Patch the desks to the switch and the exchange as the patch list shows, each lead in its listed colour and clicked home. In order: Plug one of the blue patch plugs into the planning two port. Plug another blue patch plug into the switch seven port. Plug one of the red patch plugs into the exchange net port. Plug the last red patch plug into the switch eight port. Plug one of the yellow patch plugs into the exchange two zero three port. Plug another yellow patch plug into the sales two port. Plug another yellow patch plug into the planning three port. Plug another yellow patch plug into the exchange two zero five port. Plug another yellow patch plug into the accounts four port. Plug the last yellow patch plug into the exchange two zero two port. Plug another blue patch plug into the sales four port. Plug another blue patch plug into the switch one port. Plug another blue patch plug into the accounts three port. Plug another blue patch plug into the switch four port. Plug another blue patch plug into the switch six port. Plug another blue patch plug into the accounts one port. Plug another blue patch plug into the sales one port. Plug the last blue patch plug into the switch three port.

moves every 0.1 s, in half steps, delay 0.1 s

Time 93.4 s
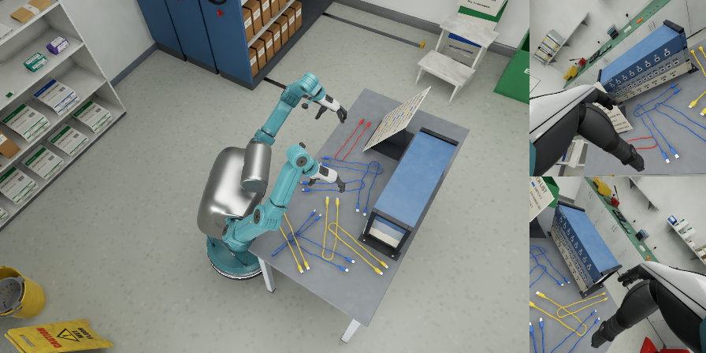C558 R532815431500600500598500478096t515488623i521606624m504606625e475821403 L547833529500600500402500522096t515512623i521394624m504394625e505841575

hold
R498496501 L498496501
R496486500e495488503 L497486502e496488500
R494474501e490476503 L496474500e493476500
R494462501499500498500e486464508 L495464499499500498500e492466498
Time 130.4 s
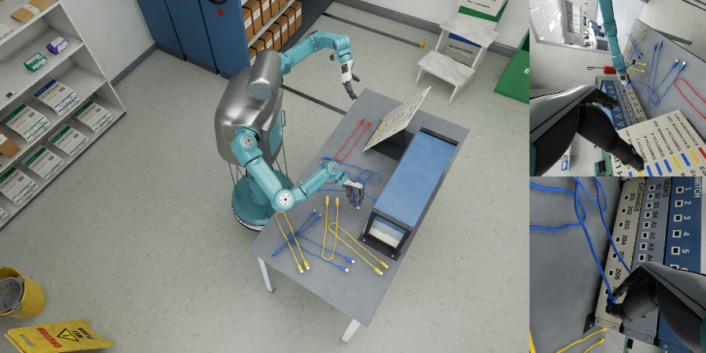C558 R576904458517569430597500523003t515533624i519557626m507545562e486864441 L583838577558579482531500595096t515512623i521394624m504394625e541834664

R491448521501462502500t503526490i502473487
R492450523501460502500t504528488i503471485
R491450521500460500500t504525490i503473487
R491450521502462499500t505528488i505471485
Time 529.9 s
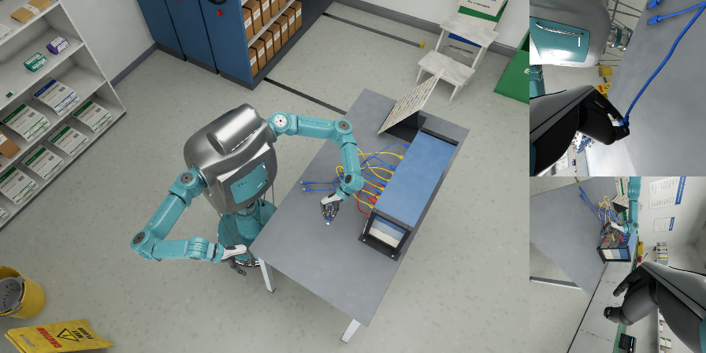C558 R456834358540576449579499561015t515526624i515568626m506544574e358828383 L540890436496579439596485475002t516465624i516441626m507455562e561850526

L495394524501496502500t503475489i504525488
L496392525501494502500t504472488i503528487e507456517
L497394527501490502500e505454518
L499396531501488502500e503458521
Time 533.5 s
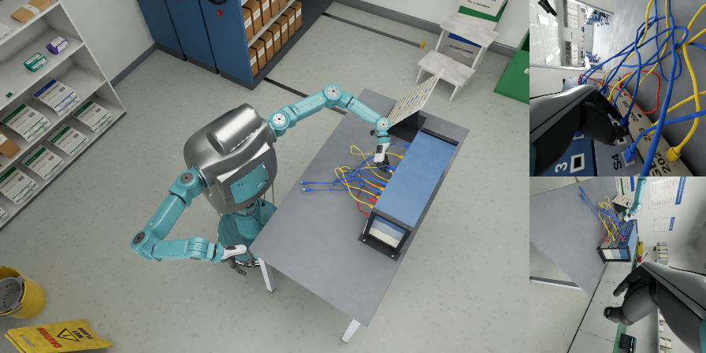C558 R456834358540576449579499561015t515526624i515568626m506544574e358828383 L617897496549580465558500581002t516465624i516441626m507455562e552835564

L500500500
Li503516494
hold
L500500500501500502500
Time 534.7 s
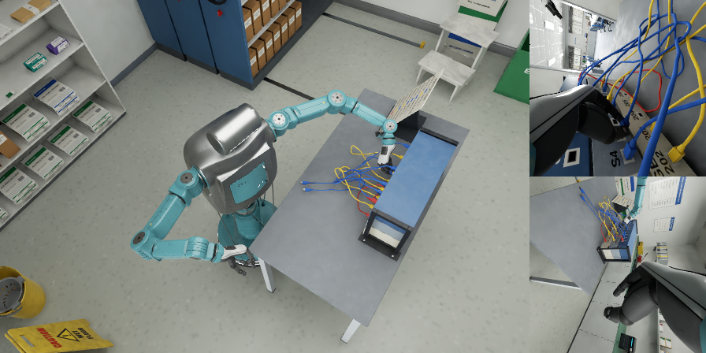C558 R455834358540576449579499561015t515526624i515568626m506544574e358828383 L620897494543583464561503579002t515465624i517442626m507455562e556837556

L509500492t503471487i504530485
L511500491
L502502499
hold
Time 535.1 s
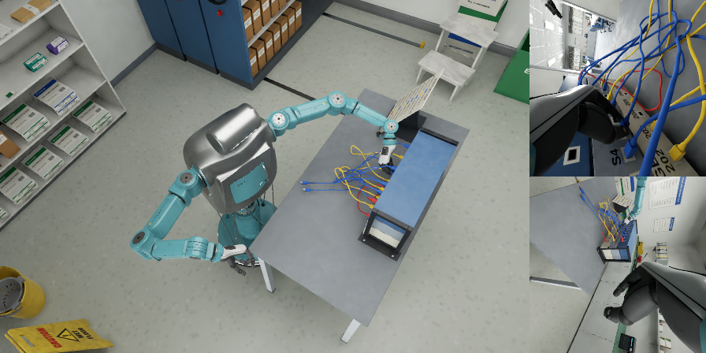C558 R455834358541576449579499561015t515526624i515568626m506544574e358828383 L621897494542583464562503579002t515465624i517442626m507455562e556838556

L502502499
hold
L502500496
hold
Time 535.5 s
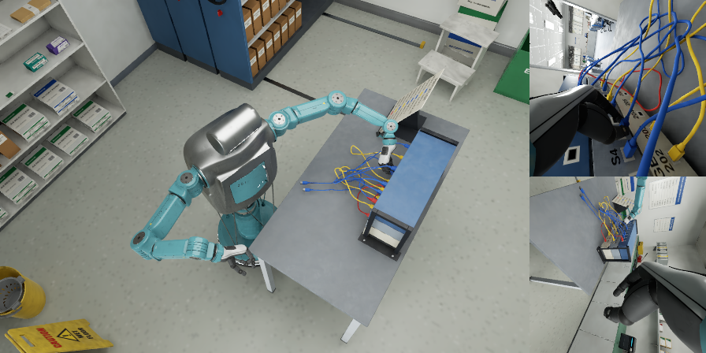C558 R455834358540576449579499561015t515526624i515568626m506544574e358828383 L620897494542583464561503579002t515465624i516442626m507455562e556838556

hold
hold
L497500499
L490500503
L488502507
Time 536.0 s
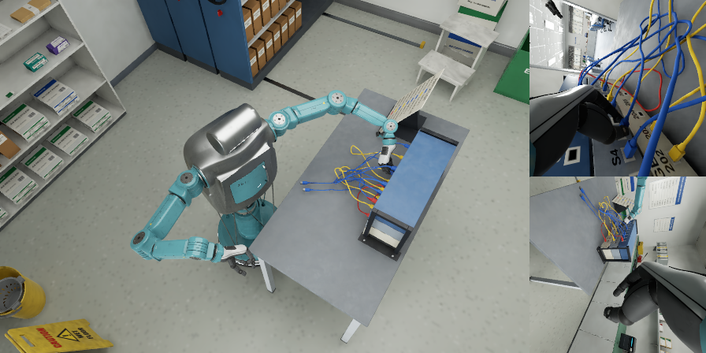C558 R456834358540576449579499561015t515526624i515568626m506544574e358828383 L620897494542583464561503579002t515465624i516442626m507455562e555837557

L489500509
hold
Lt503477492i504524490
Lt502485495i503516494
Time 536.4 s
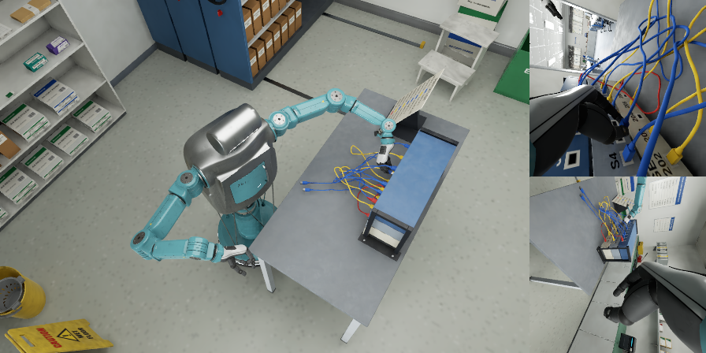C558 R456834358540576449579499561015t515526624i515568626m506544574e358828383 L618897495543583464561503579002t514465624i516442626m507455562e555837559

Lt502486496
Lt502485495i502516494
hold
hold
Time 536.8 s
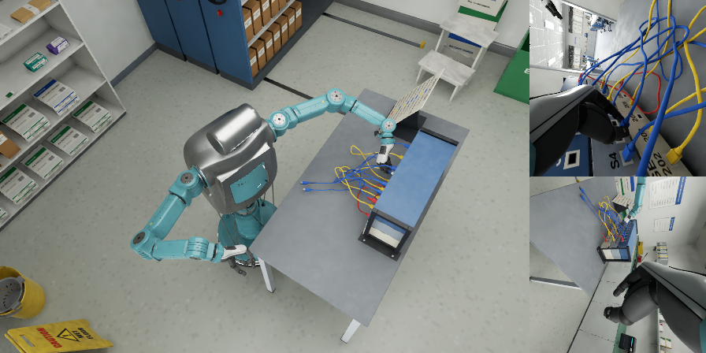C558 R456834358540576449579499561015t515526624i515568626m506544574e358828383 L618897495543583464561503579003t515466625i517442626m507455562e555837559

L498500501
hold
hold
hold
L500498500500496500500
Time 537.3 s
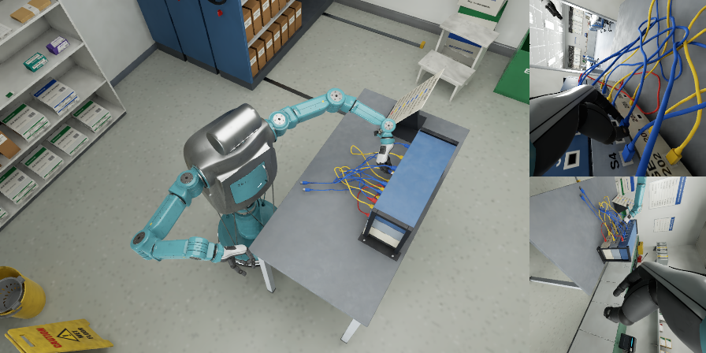C558 R456834358540576449579499561015t515526624i515568626m506544574e358828383 L618897496543583464561503579003t515466625i516442626m507455562e554837559

L501498502498490501500
L501496502497486499500
L503496501496486500500
L504498500496488500500
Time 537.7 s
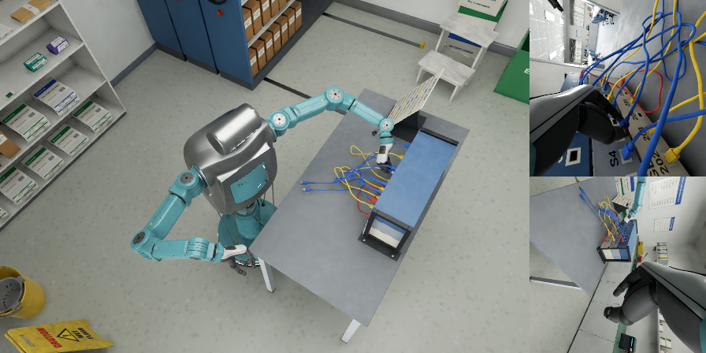C558 R456834358540576449579499561015t515526624i515568626m506544574e358828383 L619897496545582466554505584003t515466625i516442626m507455562e553836562

L507500496498494501500
L508500493
L509498492
L509500492
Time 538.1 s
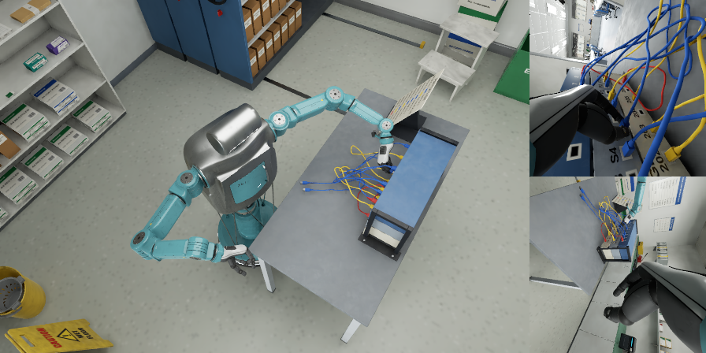C558 R456834358540576449579499561015t515526624i515568626m506544574e358828383 L620897495546582467552506585003t515466625i516442626m507455562e553836561

L510500494t502482494i502519493
L509500492t502479493i503521492
L513500490t502476491i504524490
L502502499500500500500t502472489i505528487
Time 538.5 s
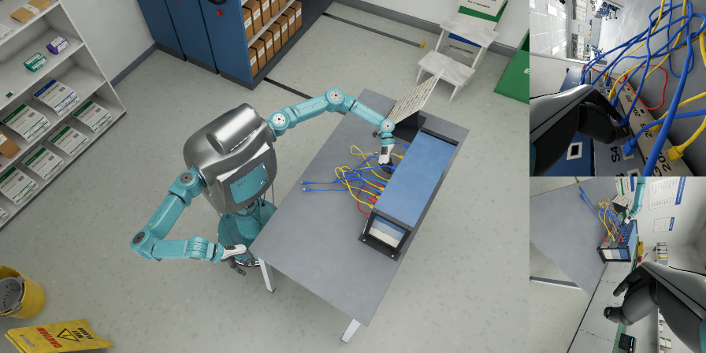C558 R455834358541576449579499561015t515526624i515568626m506544574e358827383 L621897494546582466552506585002t517465625i516441626m507455562e554837559

Lt502472488i506529486
L500502500
hold
Li506529486
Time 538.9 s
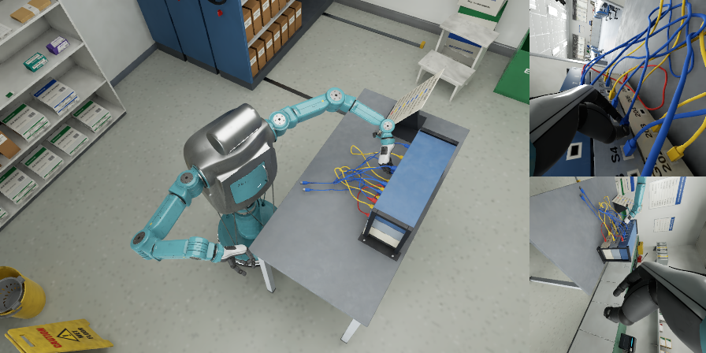C558 R455834358540576449579499561015t515526624i515568626m506544574e358828383 L621897495546582466553506585002t516465625i516442626m507455562e554837560

hold
Lt502471487i506530485
L502500499502498499500
L499500503
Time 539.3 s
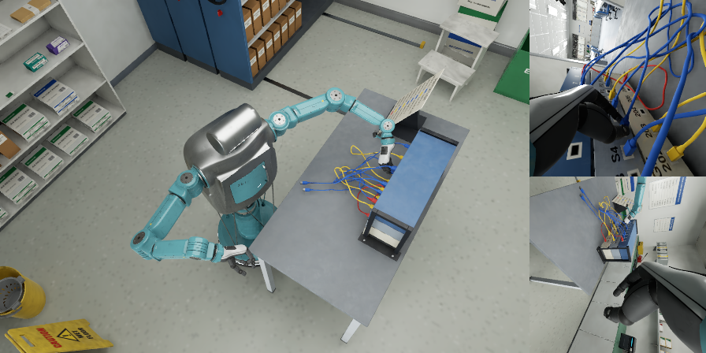C558 R455834358540576449579499561015t515526624i515568626m506544574e358828383 L621897495546582466552506585002t516465625i516442626m507455562e554836560

L494500506
L490500506t503472488i506529486
L490500506
L491500505t503470487i506531485
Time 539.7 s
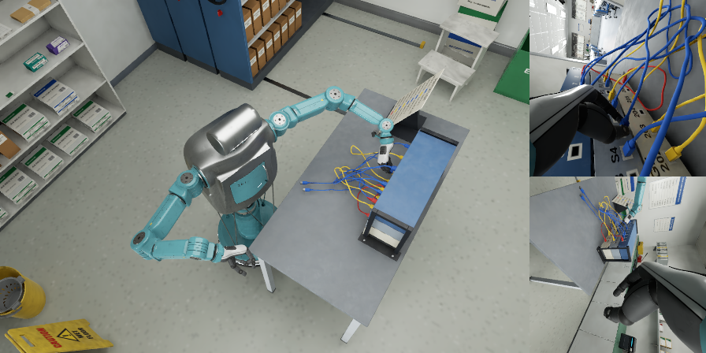C558 R456834358540576449579499561015t515526624i515568626m506544574e358828383 L619896496546582467552505585002t516465625i516442626m507455562e553836562

Lt502475490i505526489
Lt501483494i503519493
Lt501485495i503516494
Li503517494
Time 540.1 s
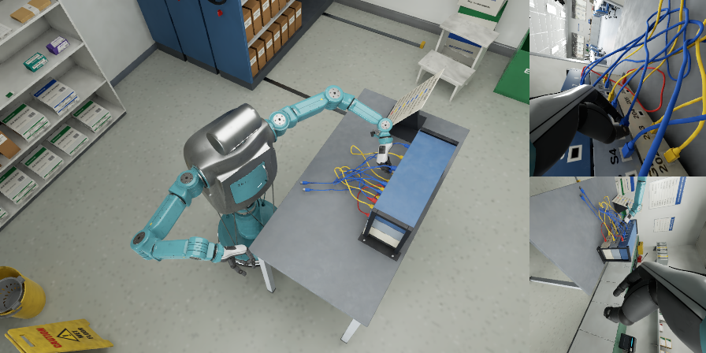C558 R456834358540576449579499561015t515526624i515568626m506544574e358828383 L619897496546582467552505585002t516465625i516441626m507455562e553836563

L502502499500504500500
L501504497498510501500
L503504494498510501500
L508502493
